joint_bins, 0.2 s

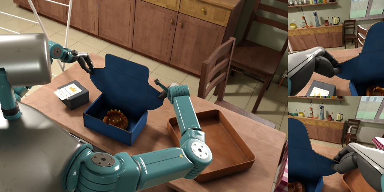R joints 74 39 -66 77 63 -45 60, 678 -177 961, 11 57 -81, 98 -20 0, 0, tips 14 39 124, 21 51 125, 4 54 125. L joints 53 17 -15 77 38 -69 36, 678 179 960, 11 -58 -81, -98 -19 1, 0, tips 14 -39 124, 21 -51 126, 4 -54 126. Torso joints 292. Base. Camera -259 -454 1778, 71 27 -65, 42 -90 9

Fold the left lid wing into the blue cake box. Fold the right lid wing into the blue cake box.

126 129 127 146 89 111 179 0 128 128 128 128 128 128 128 128 128 121 125 125 147 97 121 162 0 128 128 128 128 128 128 128 128 128 128 128 128 128
